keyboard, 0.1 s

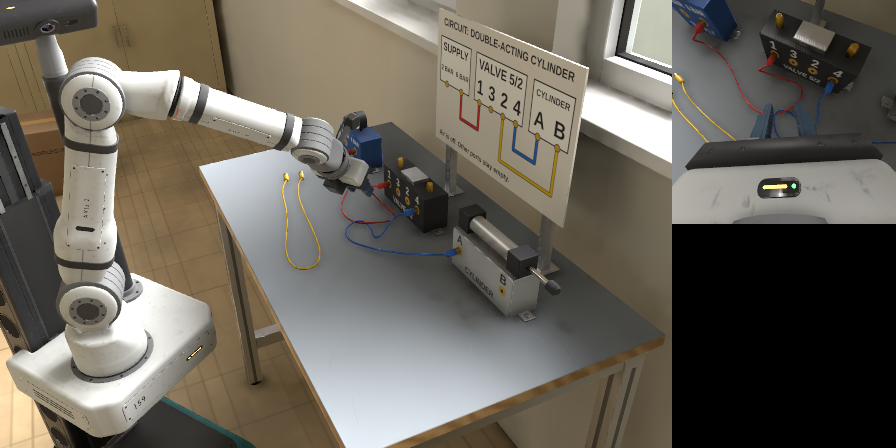R 11 659 1160, 38 76 53, 82 0 -57, 30. Base. Camera 765, -3 54 84, 100 6 0

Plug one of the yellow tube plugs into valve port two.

> a14 f2 w18 q4
